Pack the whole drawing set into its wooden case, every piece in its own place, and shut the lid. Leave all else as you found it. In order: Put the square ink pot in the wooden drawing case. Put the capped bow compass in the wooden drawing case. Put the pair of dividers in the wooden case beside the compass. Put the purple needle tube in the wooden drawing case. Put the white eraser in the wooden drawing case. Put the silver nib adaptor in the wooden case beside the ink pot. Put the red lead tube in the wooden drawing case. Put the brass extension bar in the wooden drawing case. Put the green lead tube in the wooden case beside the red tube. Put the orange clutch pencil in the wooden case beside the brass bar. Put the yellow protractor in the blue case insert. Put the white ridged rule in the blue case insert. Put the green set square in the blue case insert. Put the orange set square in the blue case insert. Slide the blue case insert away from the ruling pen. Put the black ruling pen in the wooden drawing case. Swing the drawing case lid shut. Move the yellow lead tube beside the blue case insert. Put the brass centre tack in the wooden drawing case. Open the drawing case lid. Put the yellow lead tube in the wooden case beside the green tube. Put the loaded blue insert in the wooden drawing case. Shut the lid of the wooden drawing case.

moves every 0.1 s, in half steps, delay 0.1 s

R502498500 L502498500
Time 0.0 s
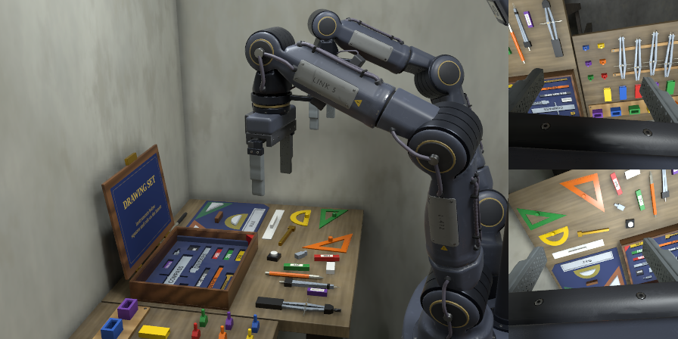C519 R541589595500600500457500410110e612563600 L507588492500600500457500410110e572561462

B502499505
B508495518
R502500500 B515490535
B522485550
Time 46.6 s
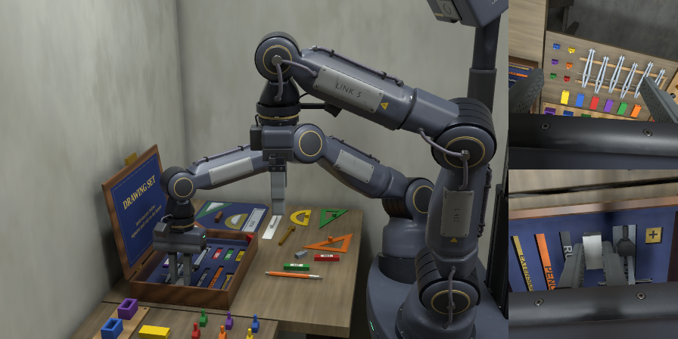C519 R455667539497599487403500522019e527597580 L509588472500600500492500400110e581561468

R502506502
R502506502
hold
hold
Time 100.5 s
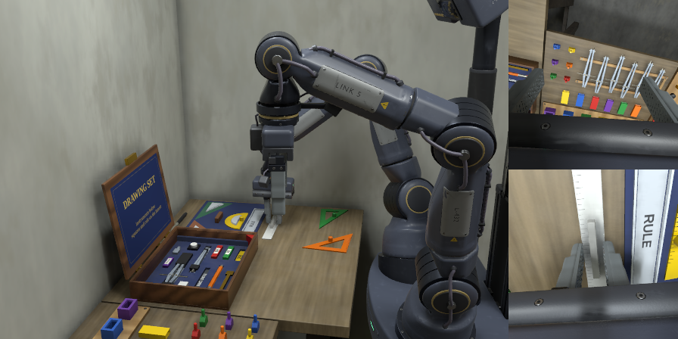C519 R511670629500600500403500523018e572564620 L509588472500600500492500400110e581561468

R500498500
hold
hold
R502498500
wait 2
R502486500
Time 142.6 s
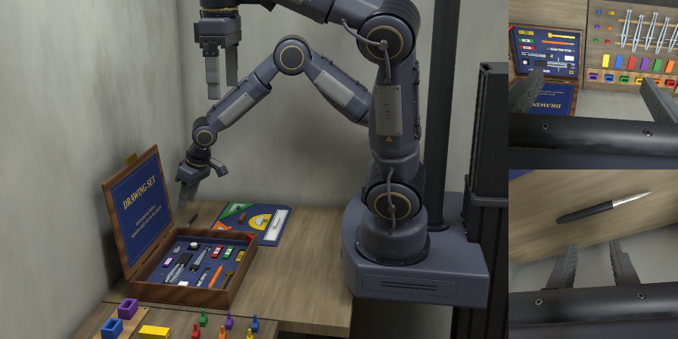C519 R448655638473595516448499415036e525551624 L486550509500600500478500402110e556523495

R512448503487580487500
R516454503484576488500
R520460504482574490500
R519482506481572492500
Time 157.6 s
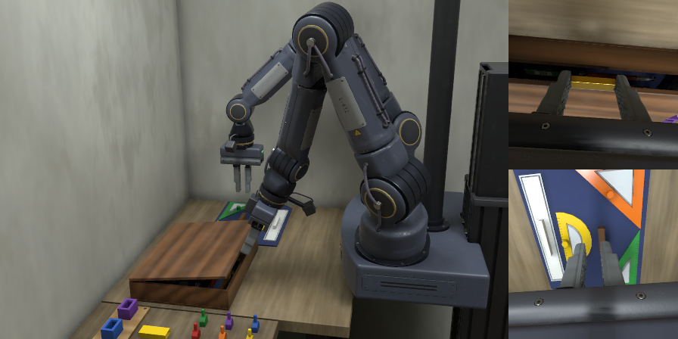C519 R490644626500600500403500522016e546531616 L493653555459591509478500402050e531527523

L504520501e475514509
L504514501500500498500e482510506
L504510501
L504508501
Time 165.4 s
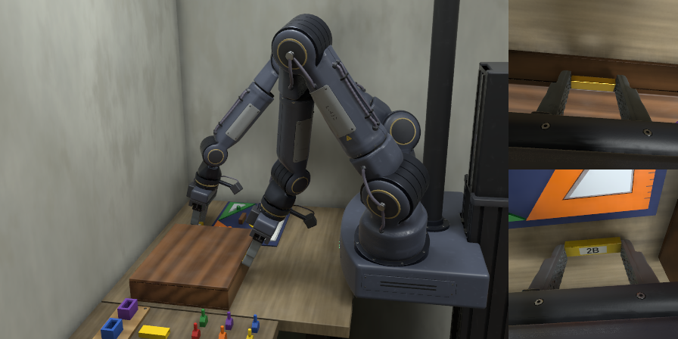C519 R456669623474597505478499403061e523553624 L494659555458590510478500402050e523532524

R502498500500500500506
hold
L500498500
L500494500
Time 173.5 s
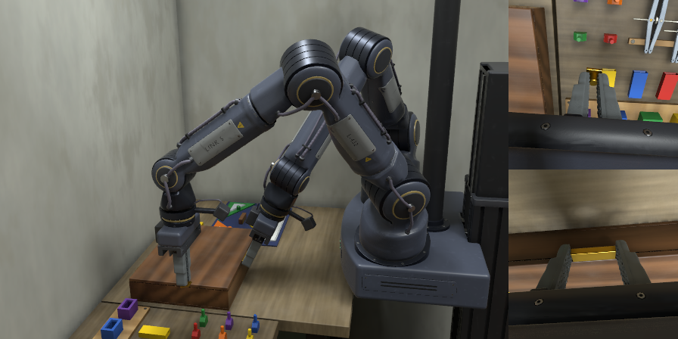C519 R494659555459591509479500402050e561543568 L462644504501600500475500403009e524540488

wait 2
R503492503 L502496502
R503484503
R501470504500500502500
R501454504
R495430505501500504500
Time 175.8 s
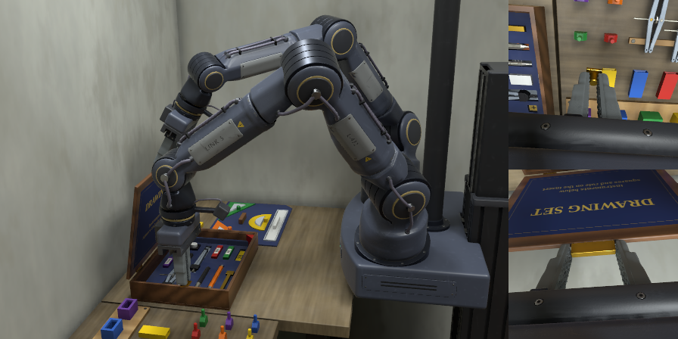C519 R441600567451586511478500402050e540541592 L462644504500600500475500403009e524540488

R442498514501500504500
R459500509 L504498501
R468502507
R478502505
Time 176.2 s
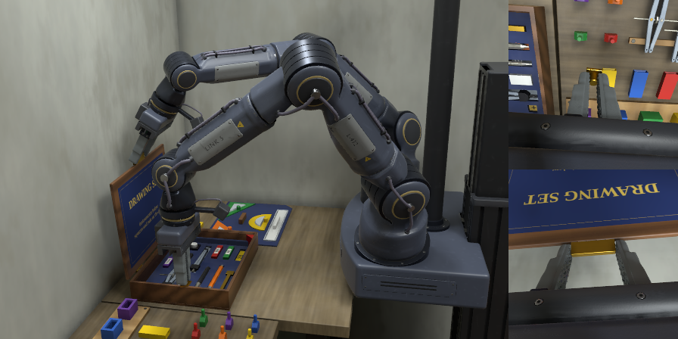C519 R430600570450586512478500402050e532549592 L462644504500600500475500403009e524540488

R485502505
R493500503
R498500502499500504500
hold
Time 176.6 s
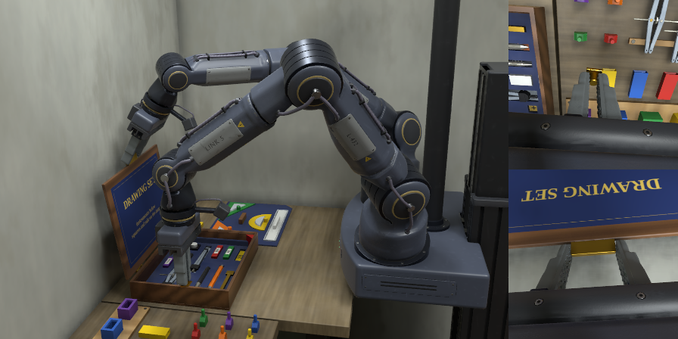C519 R427600571449585512478500402050e530551592 L462644504500600500475500403009e524540488

R500498500500500502500
hold
hold
R504496501500500500500
hold
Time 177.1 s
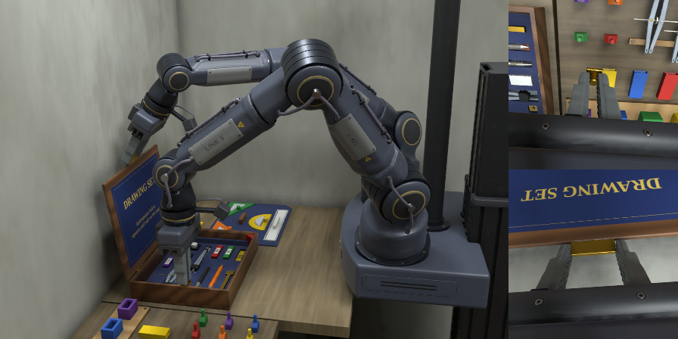C519 R427600571449585512478500402050e530551592 L462644504501600500475500403009e524540488

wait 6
R504496501500500500510
R504498501
hold
hold
hold
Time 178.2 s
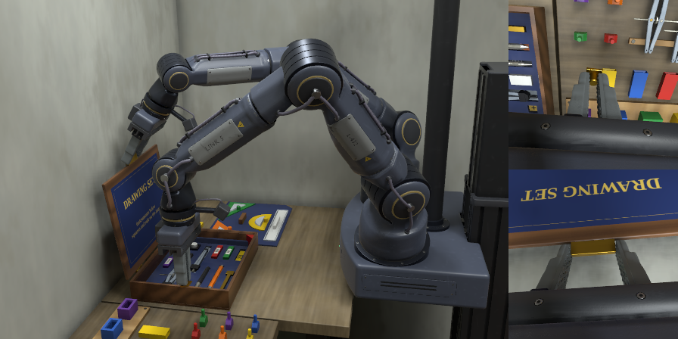C519 R427600570449585512478500402059e531551592 L462644504501600500475500403009e524540488

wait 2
R505494503
R510484500
R517472498500500502500
R521464497
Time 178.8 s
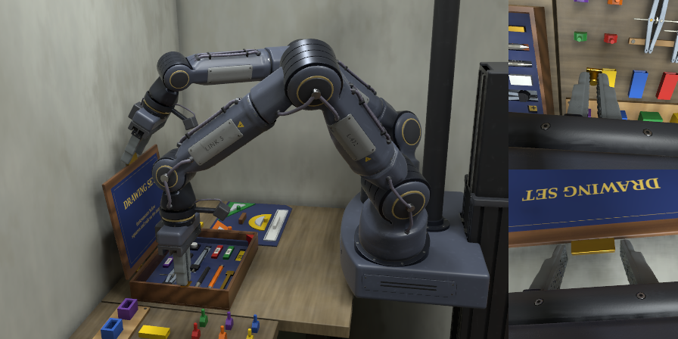C519 R427599570449585512478500402060e531550592 L462644504501600500475500403009e524540488

R524474501500500500500 L498500508500500502500
R524496513500500498500 L490502518
R531516527499500496500 L477508540501498506500
R539530537497500493500 L461514563504498511500
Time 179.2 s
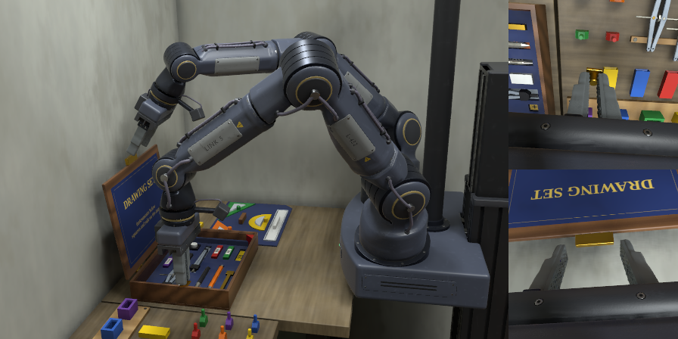C519 R432595571449585512478500402060e536544594 L461645507500600500476500403009e522541489

R549538546498500491500 L447520582505498515500
R558544554497500487500 L438524595504498519500
R568552562496500483500 L432526602505498524500
R575558570496500481500 L435526600505498524500
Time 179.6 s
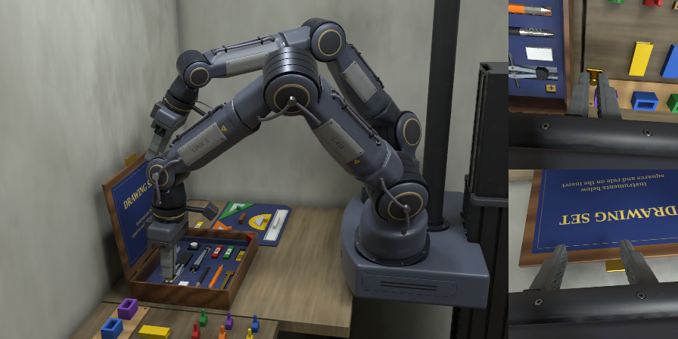C519 R442604581456589510478500402060e542536601 L449649524488599503477500403009e512545497

R580562573495500476500 L444532588504498519500
R582564576494500474500 L456542568503498515500
R582566576494500474500 L472546541502500511500
R582566574495500474500 L487544520
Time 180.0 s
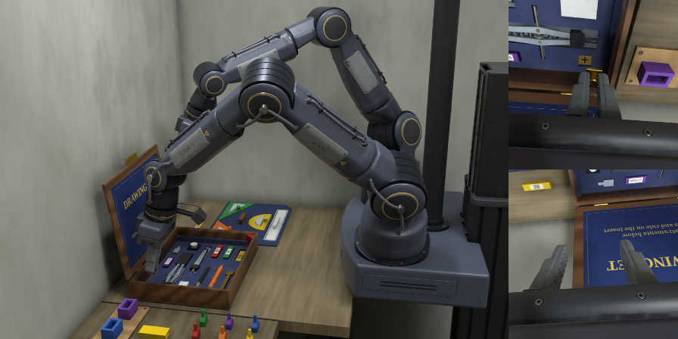C519 R458617596471595506478500402060e546531613 L438657540476597505478500402009e504551507

R583566576495500474500 L499536506
R582564576495500474500 L502526502
R578562573495500476500 L502514500
R577562570497500479500
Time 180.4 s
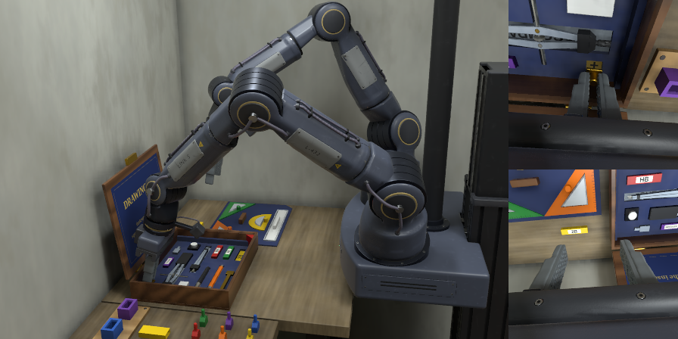C519 R473630610486599503478500402060e547531621 L437664542475597505478500402009e501554509

R566552562497500485500
R556544551498500489500
R541530538497500493500
R527520525499500496500
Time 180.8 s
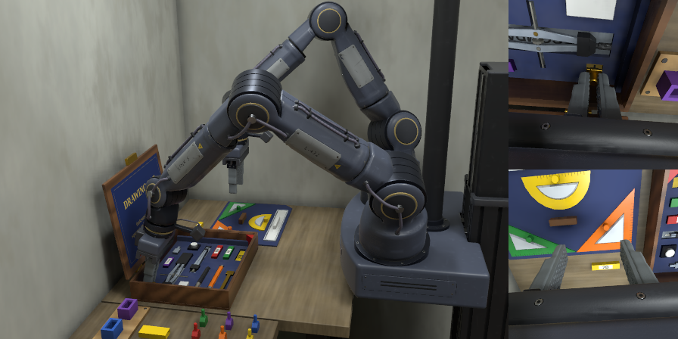C519 R488642623499600500479500402060e547531629 L437665542475597505478500402009e501555509

R513510513
hold
R502498500
hold
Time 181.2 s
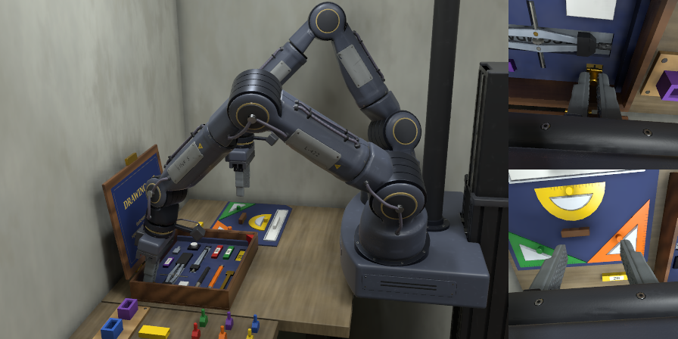C519 R490644626500600500479500402060e547531630 L437665542475597505478500402009e501555509

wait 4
L502498498
hold
hold
hold
L504500501500498500500
L506500501500496500500
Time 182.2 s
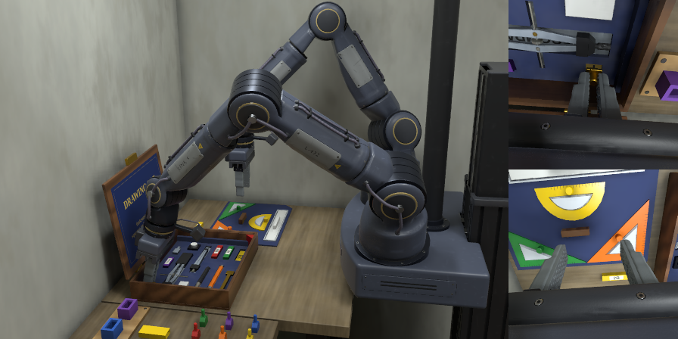C519 R490644626500600500479500402060e547531630 L437665542475597505478500402009e501555509

hold
L504502501502498500500
L504508501
L504512501
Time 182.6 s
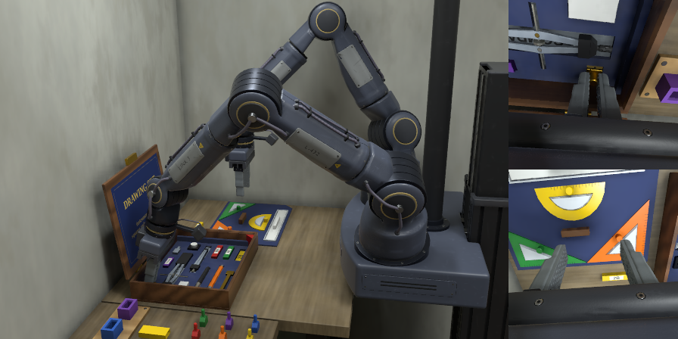C519 R490644626500600500479500402060e547531630 L437666542475597505480500402009e501555509

L502510500
L502510500
hold
hold
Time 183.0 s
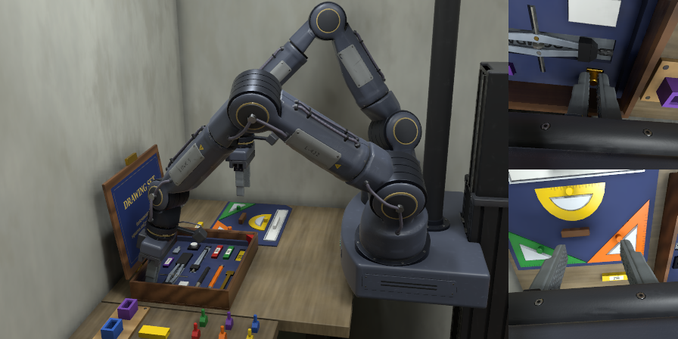C519 R490644626500600500479500402060e547531630 L438666542474597505480500402009e500555509

L502502500
L502496500
L502494502
hold
L503500503
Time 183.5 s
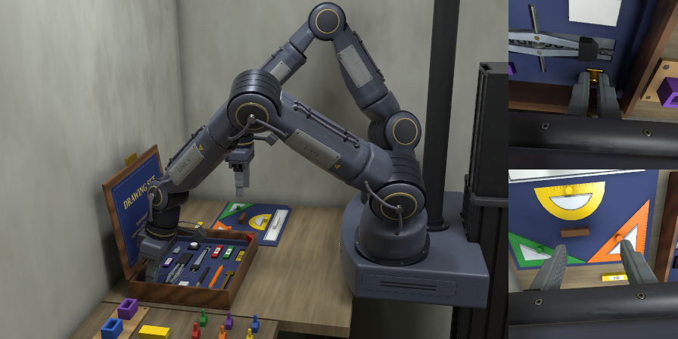C519 R490644626500600500479500402060e547532630 L437666542475597506480500402009e501555509

L502504500
L502508500498500500500
L500508500498500498500
R502500500 L502510498
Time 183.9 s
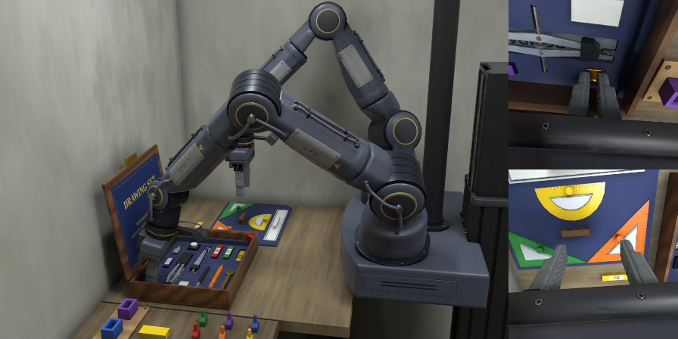C519 R490644626500600500479500402060e547531630 L438666542475597505480500402009e500555510

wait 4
L502508498
L502506500
hold
L504504499
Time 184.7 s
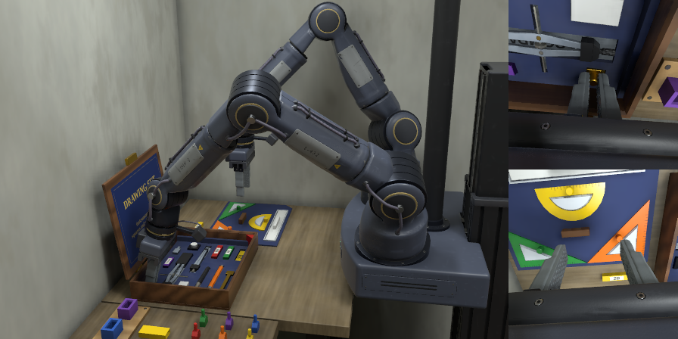C519 R490644626500600500479500402060e547532630 L438666542475597505480500402009e500555510

hold
L504506499
L505506497
L503506497
hold
L501506496
hold
L498506498
hold
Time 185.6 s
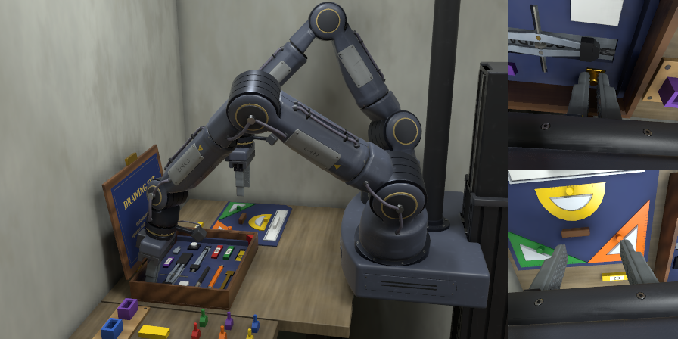C519 R490644626500600500479500402060e547531630 L438666542476597505480500402009e500555509

L500506500
L502506502
L503506503
hold
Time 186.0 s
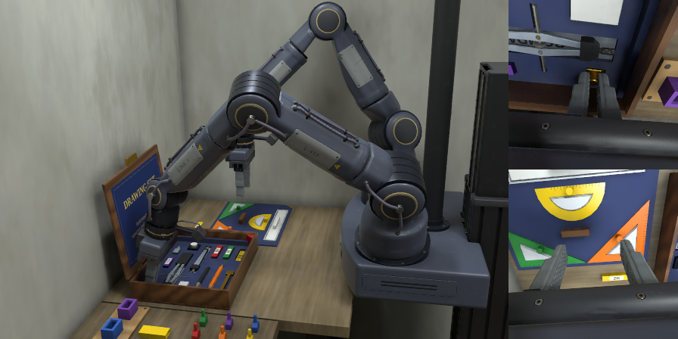C519 R490644626500600500479500402060e547532630 L437666542476597505480500402009e500555510

L505504503
L507506506
L509506504
L508506500
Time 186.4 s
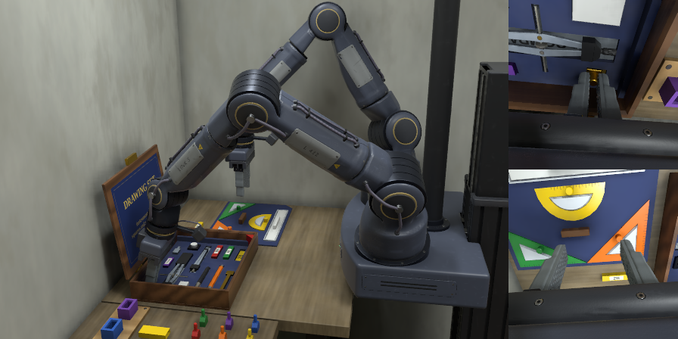C519 R490644626500600500479500402060e547531630 L438666543475597505480500402009e500555510

L507506495
L507506495
L508506493
L506506491
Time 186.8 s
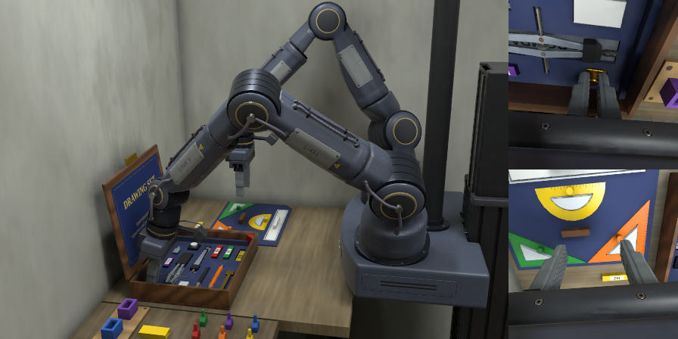C519 R490644626500600500479500402060e547531630 L438666543475597505480500402009e500555510

L503506488
L500506490
L498506491
L497506493
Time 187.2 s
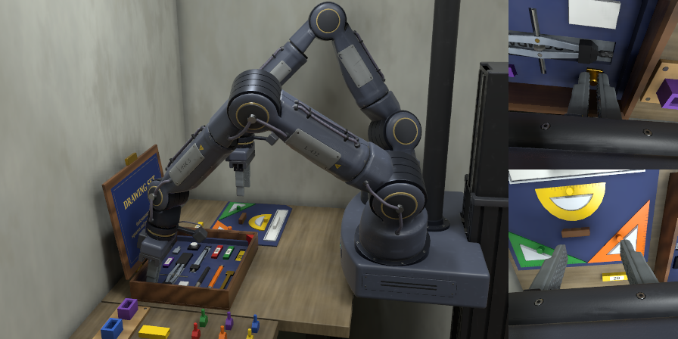C519 R490644626500600500479500402060e547531630 L438666542476597505480500402009e500555509

L497506497
L496506499
L498506502
L502506500
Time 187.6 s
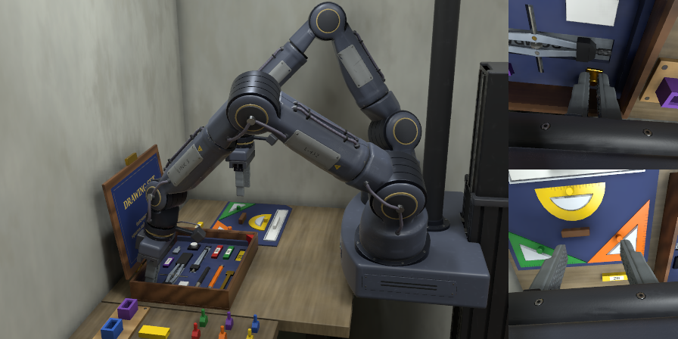C519 R490644626500600500479500402060e547532630 L437667541476597505480500402009e500556509

hold
L504504499
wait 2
L504506499
L504508501500498500500
hold
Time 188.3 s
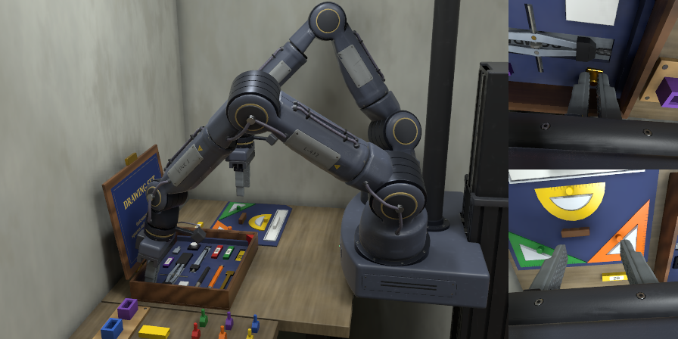C519 R490644626500600500479500402060e547531630 L437667541475597505481500402009e500555510

hold
L502506502
L501506504
L502506509
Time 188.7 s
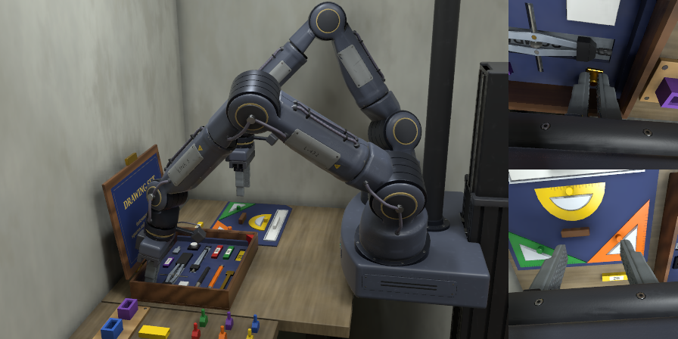C519 R490644626500600500479500402060e547531630 L437667541476597504481500402008e500556510

L500506510
L499506512
L501506515
L502504519
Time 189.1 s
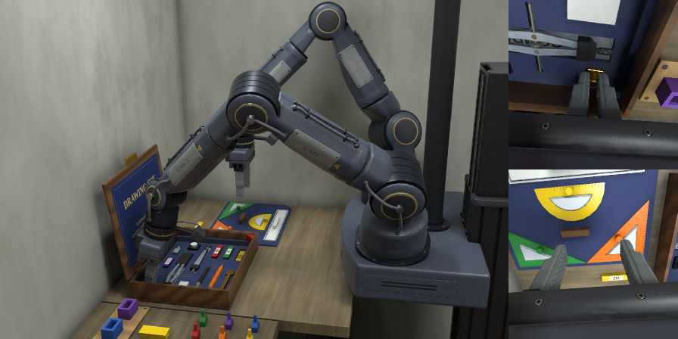C519 R490644626500600500479500402060e547532630 L437667542476597503482499402008e500556511

hold
L502504517
L503504513
L504504509504500501500
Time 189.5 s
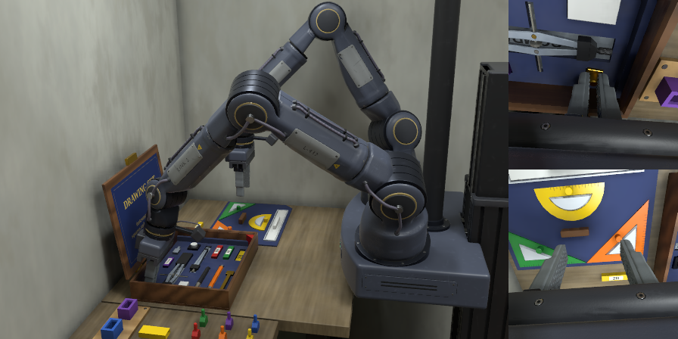C519 R490644626500600500479500402060e547532630 L437667542476597503482498402008e500556511

L505504505
L505504503504498501500
L504504501
L504504499502498498500
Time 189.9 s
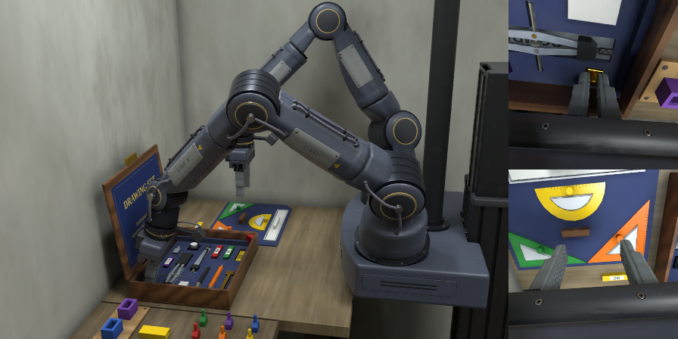C519 R490644626500600500479500402060e547531630 L437667542475597504483500401008e500555511

L503506497
hold
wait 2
L506506499
hold
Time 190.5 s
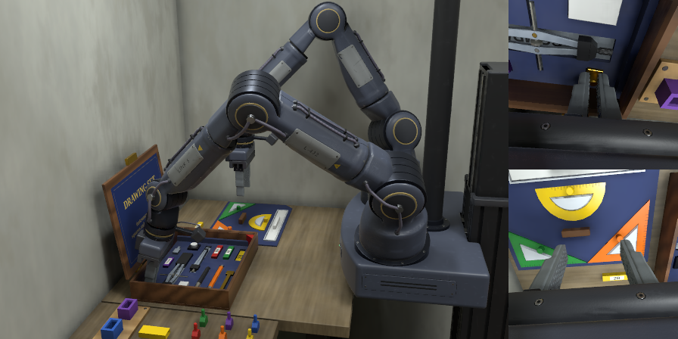C519 R490644626500600500479500402060e547531630 L437667541475597505483500401008e500555510

hold
L511506498
L513506499
L514508501498500498500
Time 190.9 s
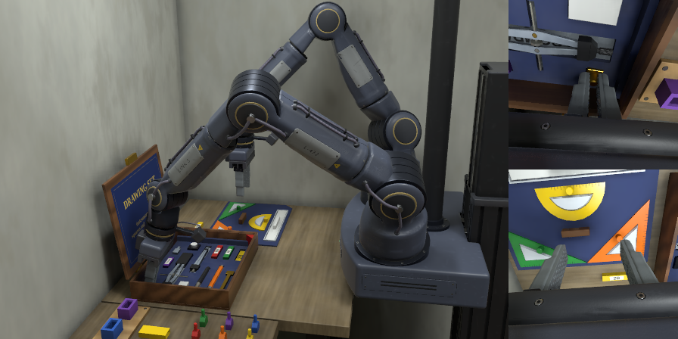C519 R490644626500600500479500402060e547531630 L437667541475597505483500401008e500555510

L513508499
L515508499
L516508500
L515508499
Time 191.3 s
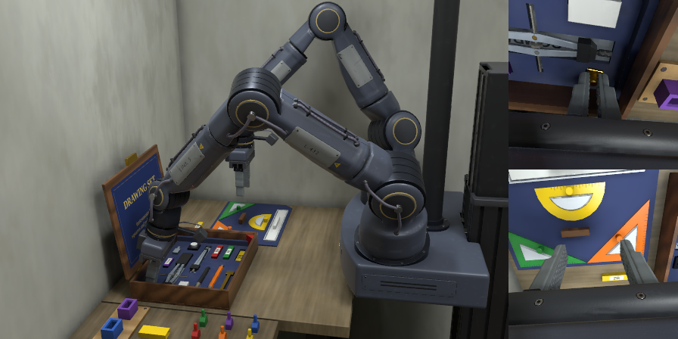C519 R490644626500600500479500402060e547531630 L438667541474596504483500401008e501554511

L513508499
L511508498
L511508496
L510508494
hold
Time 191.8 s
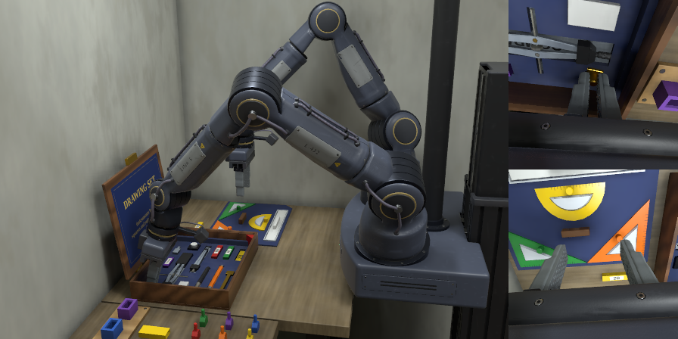C519 R490644626500600500479500402060e547531630 L438667541474597504483500401009e501554510

L506508493
L504508491
L503508488
L501508486
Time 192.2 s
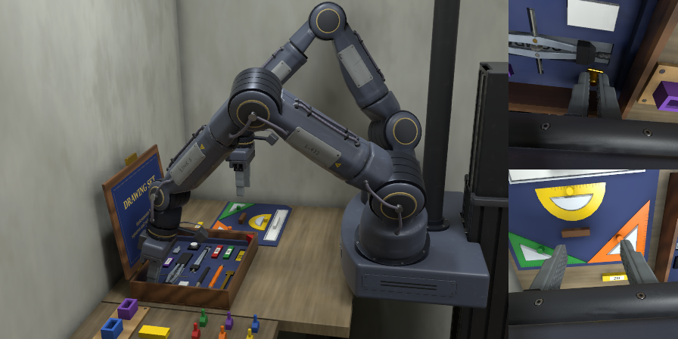C519 R490644626500600500479500402060e547531630 L438667541475597505483500402009e501554510

L499508487
L495506487
L493506486
L500500498500500500500
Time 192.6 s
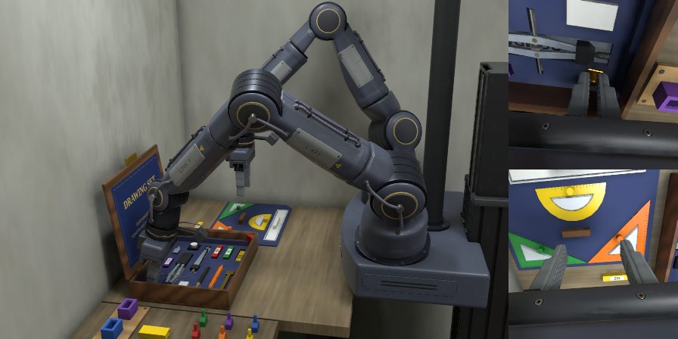C519 R490644626500600500479500402060e547532630 L438667541476597505483501402009e500555509

hold
hold
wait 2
L500498498
L500496498
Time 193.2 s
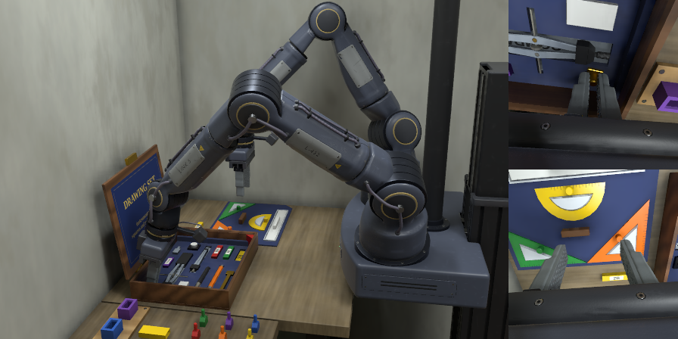C519 R490644626500600500479500402060e547531630 L438667541476597506483501402009e501555509

L497496503500502502500
L496498507500504502500
L498502508
L501504504500502502500
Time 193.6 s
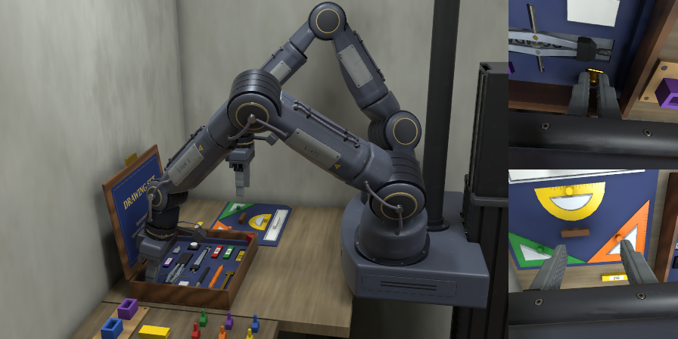C519 R490644626500600500479500402060e547531630 L437666541475597505481501402009e500555509

L503508505
L503510503500500502500
hold
hold
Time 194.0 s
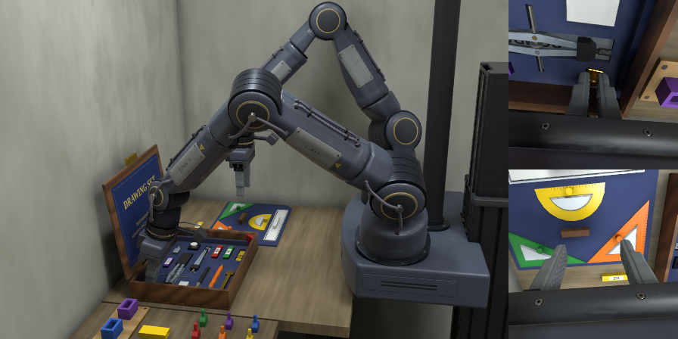C519 R490644626500600500479500402060e547531630 L437666541474596505481500402009e501555510

L502504500500500500500
L500498498500498500500
L500496498500492500500
L500494500500484500500
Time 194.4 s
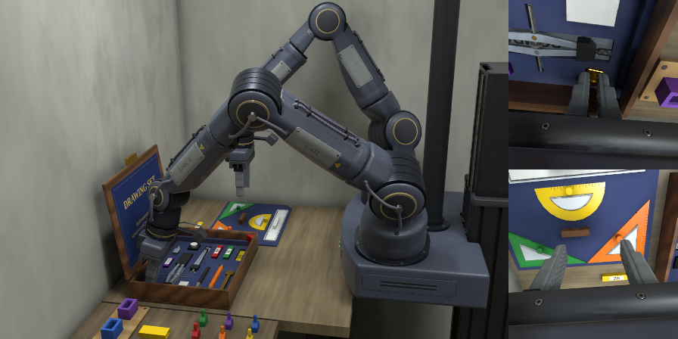C519 R490644626500600500479500402060e547532630 L437666541474596504483500401009e501554511

L502496500500480502500
L500496500500482502500
hold
L500498500500496500500
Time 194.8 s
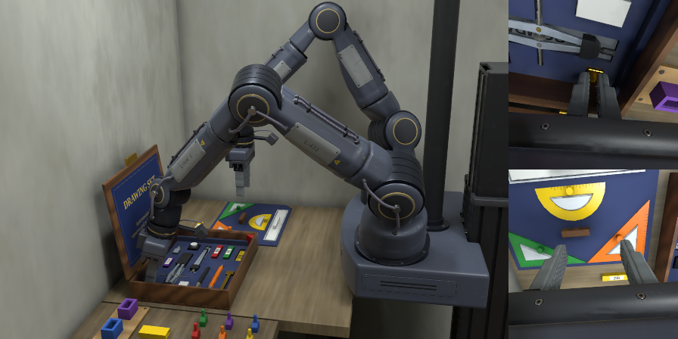C519 R490644626500600500479500402060e547531630 L437666541473596501494500400009e501553514

hold
hold
L504498501
L503498503
L503498503500502500500
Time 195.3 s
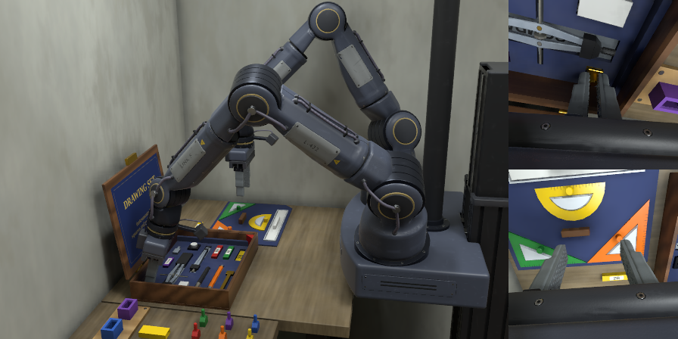C519 R490644626500600500479500402060e547531630 L437666541473596501495500400009e501553514

hold
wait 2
L500500500
L500502500
L502504500
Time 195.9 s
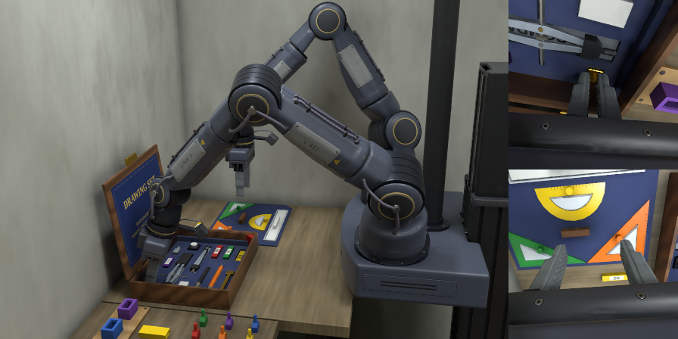C519 R490644626500600500479500402060e547531630 L437666542473596501494500400009e501554514

L502504500
L502504500
L502506500
hold
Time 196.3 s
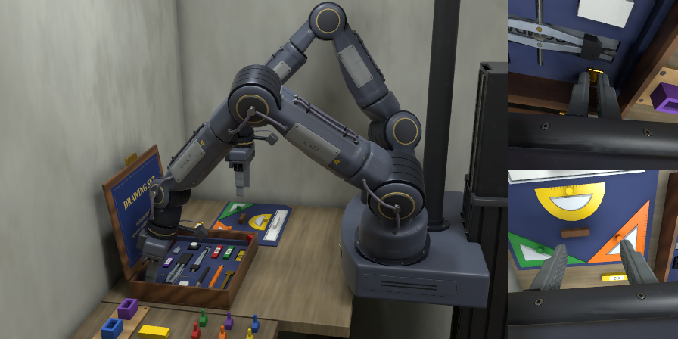C519 R490644626500600500479500402060e547531630 L437667541473596501494500400009e501554514

hold
L502502500
L502500500500500500510
L502500500500500500507
hold
